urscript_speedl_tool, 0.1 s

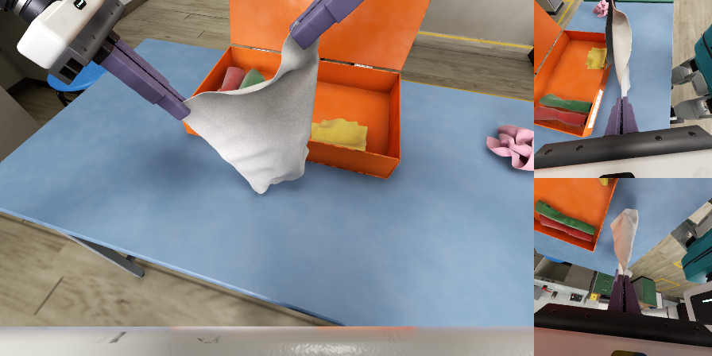R 43 137 301, -71 70 -4, 6 0 -100, 2. L -132 249 304, 56 83 2, 3 0 -100, 2. Base. Head 0 55. Camera 461, 0 82 57, 100 0 0

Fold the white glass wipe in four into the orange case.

speedl(in_tool([-0.016, -0.069, 0.067, -0.02, -0.10, -0.01]), a=5) # right
rq_move(254) # right
speedl(in_tool([-0.074, -0.041, -0.122, 0.02, -0.54, -0.08]), a=5) # left
rq_move(255) # left
set_base([0.000, 0.000, 0.00])
set_head([0.00, 0.00])
